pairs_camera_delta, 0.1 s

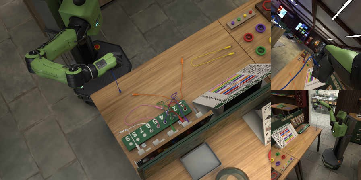R -72 -116 1369, 54 6 84, 66 -66 -37, 1, tips 18 36 106, 19 58 109, 7 45 63, -10 43 57. Base. Camera 2512, -6 -36 -93

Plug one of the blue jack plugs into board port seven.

position x=-11 y=+30 z=+23 rotation rx=+4.6 ry=-5.9 rz=-2.3 grip=-1 thumb thumb_x=+1 thumb_y=+6 thumb_z=-2 index index_x=+1 index_y=-6 index_z=-3 middle middle_x=+0 middle_y=+0 middle_z=+0 ring ring_x=+0 ring_y=+0 ring_z=-1 | base forward=+0 left=+0 turn_left=+0.0
